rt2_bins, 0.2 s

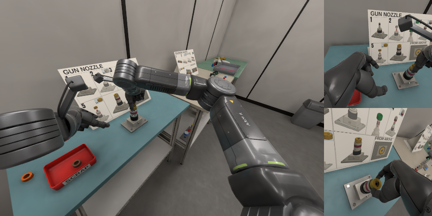R 590 -159 117, 0 1 -100, 87 -50 -1, 14, tips 15 26 124, 16 67 125, 7 44 63, -10 41 57, -22 41 52. L 497 -11 158, 30 -60 -74, -89 -45 0, 35, tips 15 -12 124, 15 -81 126, 7 -43 74, -10 -40 66, -22 -40 59. Base. Camera 151 -46 438, 68 -44 -59, -49 -87 8

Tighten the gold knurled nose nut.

0 128 129 127 128 128 112 255 128 128 128 128 128 128 128 128 128 128 128 128 128 129 127 128 128 128 128 128 128 160 128 128 128 128 128 128 128 128 128 128 128 128 128 128 128 128 128 128
